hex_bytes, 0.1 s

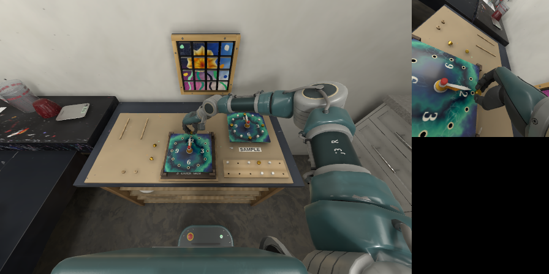R -74 561 438, -1 100 0, -95 -1 31, 10, tips 15 36 124, 23 60 125, 6 61 125, -10 43 56, -22 42 51. Base. Head 0 54. Camera 1456, 0 81 59, 100 0 0

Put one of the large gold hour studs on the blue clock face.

80480D8117F37FE7E7FFF800800800800800800800800800800800800800800800800800800800800
